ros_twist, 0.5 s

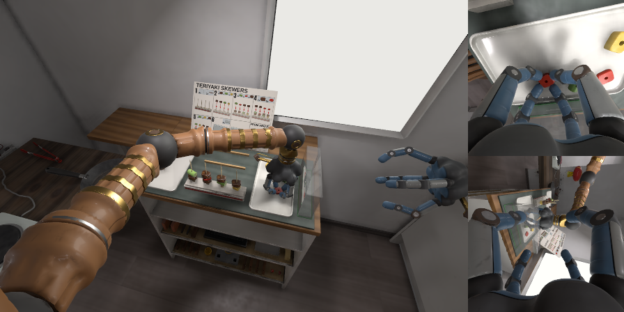R 561 -392 260, 12 94 -33, 73 14 67, 112, tips 0 -66 179, 66 0 179, 0 66 178, -66 0 178. L 672 -113 31, 0 0 -100, 88 47 0, 28, tips 0 24 177, 23 0 177, -1 -23 177, -24 0 177. Base. Head 7 45. Camera 118 6 759, 70 9 -71, 12 -99 0

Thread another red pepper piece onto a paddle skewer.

right_twist: {linear: {x: 0.000, y: 0.000, z: 0.000}, angular: {x: 0.00, y: 0.00, z: 0.00}}
right_gripper: {position: 0.112}
right_thumb: {thumb_x: 0.000, thumb_y: 0.000, thumb_z: 0.000}
right_index: {index_x: 0.000, index_y: 0.000, index_z: 0.000}
right_middle: {middle_x: 0.000, middle_y: 0.000, middle_z: 0.000}
right_ring: {ring_x: 0.000, ring_y: 0.000, ring_z: 0.000}
left_twist: {linear: {x: -0.001, y: 0.000, z: 0.022}, angular: {x: 0.00, y: 0.00, z: -0.15}}
left_gripper: {position: 0.025}
left_thumb: {thumb_x: 0.000, thumb_y: 0.000, thumb_z: 0.000}
left_index: {index_x: 0.000, index_y: 0.000, index_z: 0.000}
left_middle: {middle_x: 0.000, middle_y: 0.000, middle_z: 0.000}
left_ring: {ring_x: 0.000, ring_y: 0.000, ring_z: 0.000}
cmd_vel: {linear: {x: 0.000, y: 0.000}, angular: {z: 0.000}}
head: {pan: 0.00, tilt: 0.00}
